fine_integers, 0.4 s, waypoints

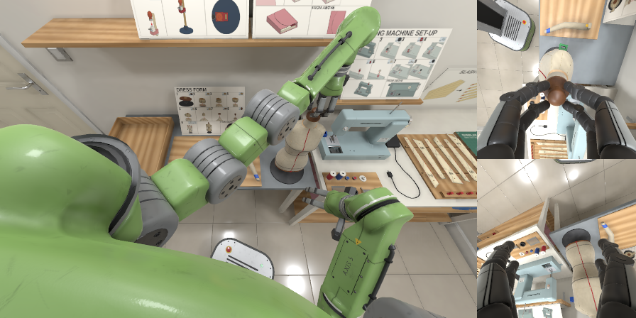R 371 -182 1101, 37 0 -93, 0 100 0, 126, tips 18 -74 147, 18 74 147, -18 74 147, -18 -74 147. L 651 -45 1218, 0 0 -100, 90 44 0, 20, tips 18 18 147, 18 -18 146, -18 -18 146, -18 18 147. Base. Camera 96 26 1661, 48 21 -85, 40 -92 0
37078,-18164,110064,5,27572,39,12610,1842,-7387,14666,1842,7370,14671,-1842,7368,14672,-1842,-7370,14671,65141,-4549,121826,16673,26626,-61,2040,1789,1839,14690,1842,-1801,14650,-1842,-1820,14648,-1842,1811,14672,0,0,0

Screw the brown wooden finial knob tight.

37078,-18165,110066,7,27572,40,12610,1842,-7381,14669,1842,7362,14675,-1842,7362,14675,-1842,-7362,14675,65155,-4502,121858,3503,31223,-37,2024,1785,1822,14685,1842,-1793,14630,-1842,-1823,14630,-1842,1769,14676,-12,7,2
